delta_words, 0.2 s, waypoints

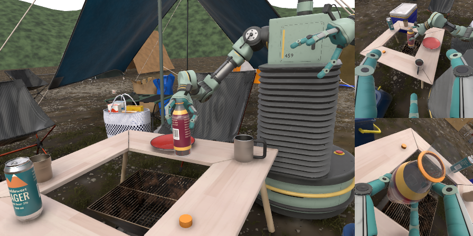R -19 252 855, -23 60 -77, -96 0 29, 56, tips 0 -57 147, 21 14 145, -21 14 145. L 431 26 829, -83 55 8, -16 -38 91, 142, tips 0 82 147, 71 -41 147, -71 -41 147. Camera 796, -1 26 97, 100 6 0

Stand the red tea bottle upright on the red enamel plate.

R left 14 away 64 tipaway 1 cw 5 close 15t500517499i499488498m502490497 L right 0 tipaway 0
